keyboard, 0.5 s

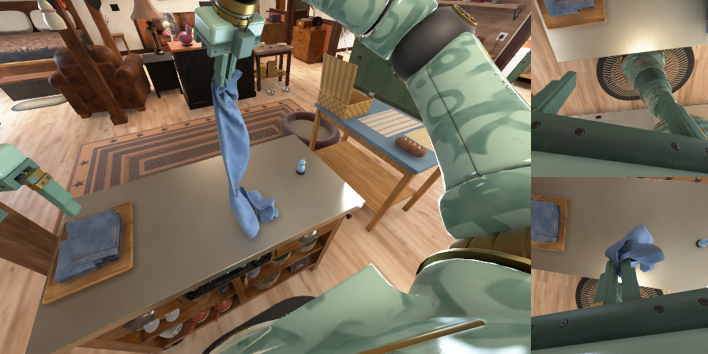R -90 145 434, -32 90 30, 70 1 72, 7. L -392 272 184, 1 100 0, 99 -1 11, 110. Base. Head -26 46. Camera 1618, 0 72 70, 100 0 0

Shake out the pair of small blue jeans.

R> f4 L> f5 s1
